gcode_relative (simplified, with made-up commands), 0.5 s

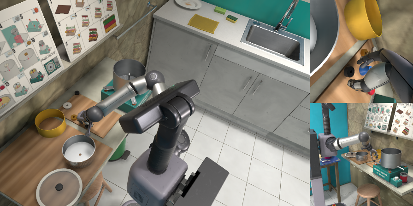R 507 -92 45, 0 -30 -95, 98 19 -6, 40, tips 12 13 105, 20 66 106, 5 66 105, -8 34 55. Base. Camera -66 347 1020, 31 -60 -74, -79 -60 16

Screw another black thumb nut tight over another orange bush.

G91 G1 X-0.6 Y-1.8 Z-16.3 A0.0 B0.0 C0.0 S28.6
M100 (thumb) 0.7 5.6 -0.2
M100 (index) 0.0 -7.1 0.0
M100 (middle) -0.3 -6.3 0.0
